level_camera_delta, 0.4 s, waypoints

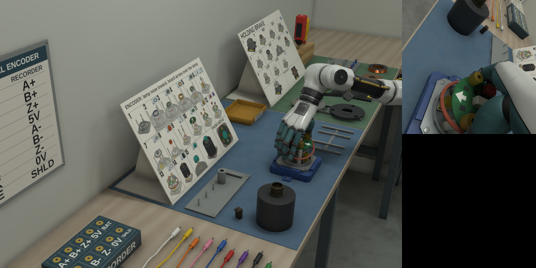R 288 730 1308, -4 100 1, -62 -2 -79, 96, tips 15 -14 122, 21 106 124, 4 106 125, -13 107 122, -28 105 102. Base. Camera 797, 0 46 89, 100 0 0

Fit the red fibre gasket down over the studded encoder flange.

R500475500500500500500t501505502i500499500m500500500r500499500l500500500 B500500500
